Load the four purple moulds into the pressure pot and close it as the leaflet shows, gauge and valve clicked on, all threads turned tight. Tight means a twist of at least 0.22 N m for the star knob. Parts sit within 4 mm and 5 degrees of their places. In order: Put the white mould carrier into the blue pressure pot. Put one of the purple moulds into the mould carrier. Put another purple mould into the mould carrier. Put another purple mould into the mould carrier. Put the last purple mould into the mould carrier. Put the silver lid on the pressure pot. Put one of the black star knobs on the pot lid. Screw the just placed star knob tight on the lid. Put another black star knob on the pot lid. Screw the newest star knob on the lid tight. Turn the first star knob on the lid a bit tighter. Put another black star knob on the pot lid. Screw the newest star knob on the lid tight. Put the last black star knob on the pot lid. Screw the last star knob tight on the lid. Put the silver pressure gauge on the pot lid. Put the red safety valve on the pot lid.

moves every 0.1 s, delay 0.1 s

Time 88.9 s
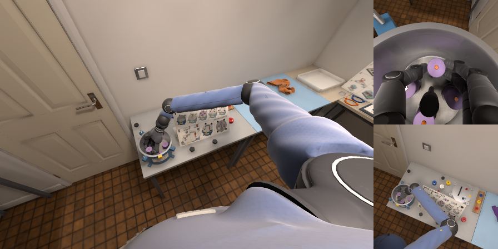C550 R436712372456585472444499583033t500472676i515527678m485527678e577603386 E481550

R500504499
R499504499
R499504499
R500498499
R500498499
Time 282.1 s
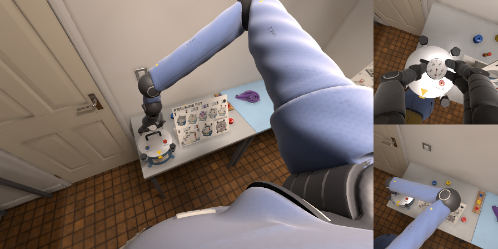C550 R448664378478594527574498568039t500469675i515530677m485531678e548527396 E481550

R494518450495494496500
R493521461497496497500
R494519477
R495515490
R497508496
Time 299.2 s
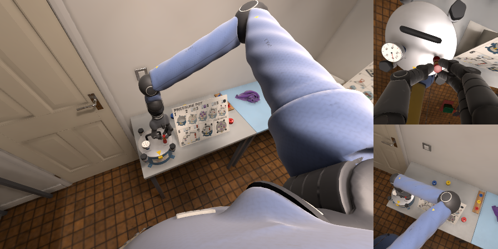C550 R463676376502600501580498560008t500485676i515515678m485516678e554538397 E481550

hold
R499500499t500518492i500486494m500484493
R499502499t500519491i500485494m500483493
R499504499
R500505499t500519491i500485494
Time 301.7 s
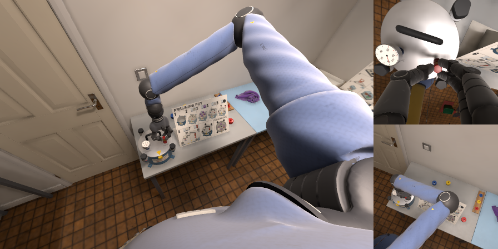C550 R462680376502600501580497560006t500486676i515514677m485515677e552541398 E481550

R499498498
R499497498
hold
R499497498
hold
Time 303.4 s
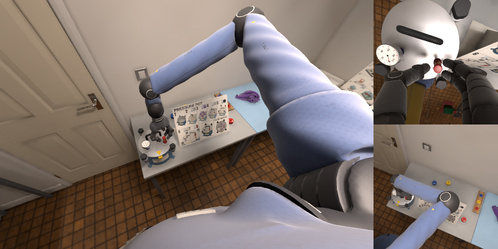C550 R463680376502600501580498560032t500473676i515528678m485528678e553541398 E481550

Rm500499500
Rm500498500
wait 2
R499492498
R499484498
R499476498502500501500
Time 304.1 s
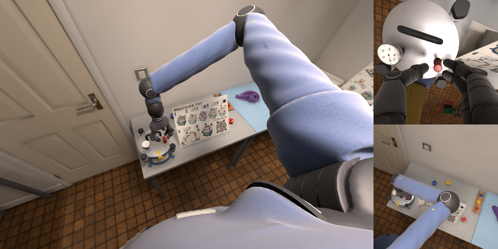C550 R463677375502600501580498560032t500472676i515526678m485527678e553539398 E481550

R500472498504500503500t500495500i500505500m500505500
R500471498509500507500t500487500i500513500m500513500
R501473497513500510500t500487500i500513500m500513500e523484497
R502473496516499513500e526486496
R501471496517499514500t500496500
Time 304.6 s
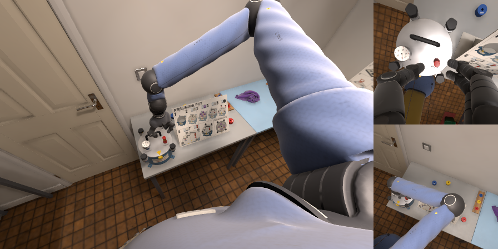C550 R463663376487597519580498560057t500460676i515539678m485539678e562530396 E481550

R501473496517500514500
R500475497515500512500
R500480497510500508500
R500484497505500505500
R499490498
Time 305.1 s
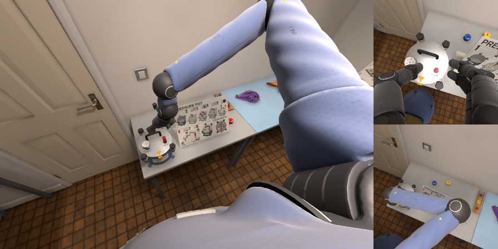C550 R463651375470587539580500561059t500458676i515540678m485540678e570527395 E481550

R499495499501500501500
hold
hold
hold
hold
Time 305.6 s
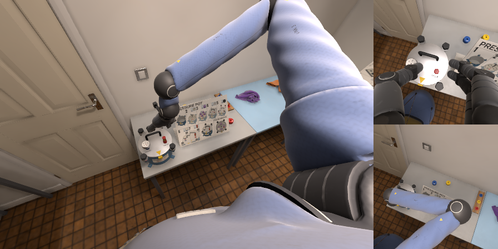C550 R463650375469587540580500561059t500458676i515540678m485540678e570526395 E481550

hold
hold
hold
hold
hold
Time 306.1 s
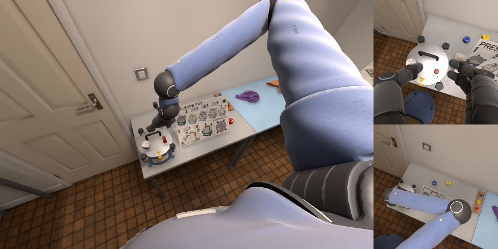C550 R463650375469587540580500561059t500458676i515540678m485540678e570526395 E481550

done
